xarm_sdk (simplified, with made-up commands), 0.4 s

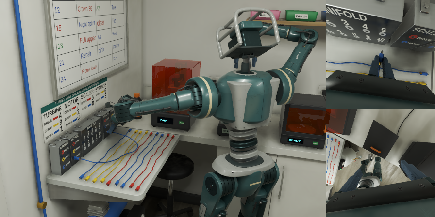R 333 -250 428, 0 0 -100, 0 -100 0, 110. L 518 473 81, 36 36 -86, 71 -71 0, 12. Base. Camera -1064 913 773, 85 -41 -33, -42 -91 2
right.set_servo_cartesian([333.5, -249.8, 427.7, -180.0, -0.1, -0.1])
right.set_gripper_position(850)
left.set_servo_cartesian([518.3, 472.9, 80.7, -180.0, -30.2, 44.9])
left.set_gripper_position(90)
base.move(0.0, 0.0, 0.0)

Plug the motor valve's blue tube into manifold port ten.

right.set_servo_cartesian([333.7, -249.8, 427.5, -180.0, 0.0, -0.1])
left.set_servo_cartesian([526.8, 493.2, 49.5, -180.0, -30.2, 47.9])
left.set_gripper_position(0)
base.move(0.1, 0.1, 0.0)
